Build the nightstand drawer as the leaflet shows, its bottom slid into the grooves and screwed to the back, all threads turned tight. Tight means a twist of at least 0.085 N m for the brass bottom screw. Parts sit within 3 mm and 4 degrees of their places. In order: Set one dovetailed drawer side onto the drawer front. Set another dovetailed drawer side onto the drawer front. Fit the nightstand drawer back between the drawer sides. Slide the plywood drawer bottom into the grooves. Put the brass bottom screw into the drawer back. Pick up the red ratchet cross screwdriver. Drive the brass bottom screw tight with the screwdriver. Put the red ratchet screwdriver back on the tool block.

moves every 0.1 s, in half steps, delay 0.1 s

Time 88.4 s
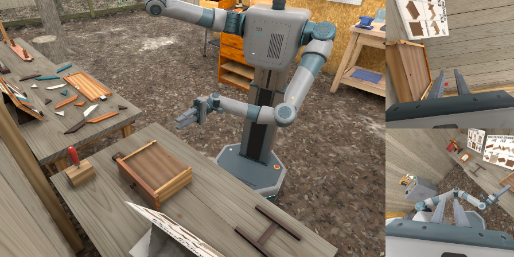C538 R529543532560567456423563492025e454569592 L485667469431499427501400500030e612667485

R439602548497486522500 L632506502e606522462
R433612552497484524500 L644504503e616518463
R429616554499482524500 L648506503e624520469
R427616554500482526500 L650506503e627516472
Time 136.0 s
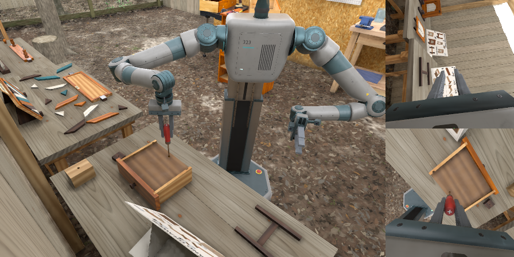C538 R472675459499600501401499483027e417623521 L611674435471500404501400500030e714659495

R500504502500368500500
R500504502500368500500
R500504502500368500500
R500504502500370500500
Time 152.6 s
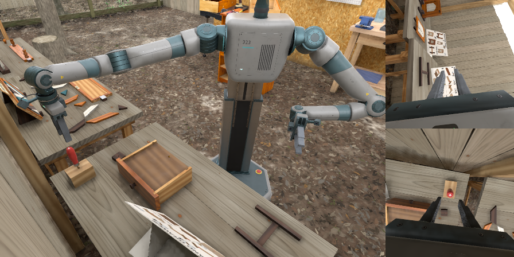C538 R369664444501600501428500570055e417611512 L611674435471500404501400500030e714659496

hold
hold
hold
hold
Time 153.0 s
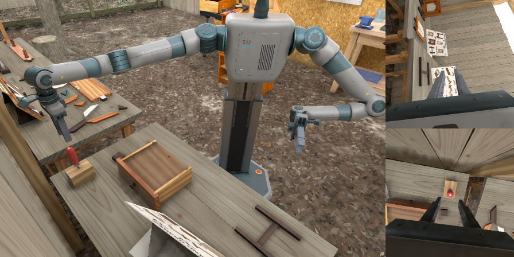C538 R369664444501600501428500570055e417611512 L611674435471500404501400500030e714659496

done
